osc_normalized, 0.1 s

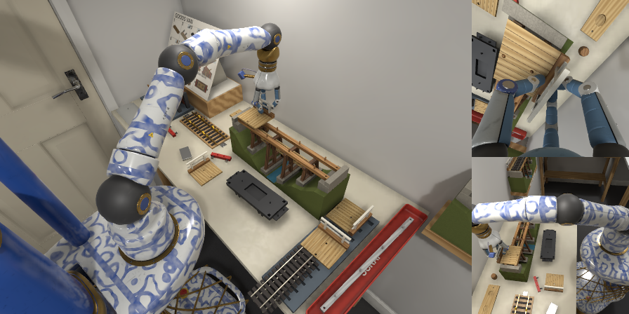R 639 44 187, -11 1 -99, 98 -18 -11, 10, tips 0 -18 146, 8 8 143, -8 8 143. Base. Camera -23 -452 778, 49 51 -71, 64 -76 -10

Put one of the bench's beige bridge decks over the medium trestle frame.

[0.000, 0.000, -0.012, 0.000, 0.000, 0.000, 1.00, 0.000, 0.000, 0.000, 0.000, 0.000, 0.000, 0.000, 0.000, 0.000, 0.000, 0.000, 0.000]
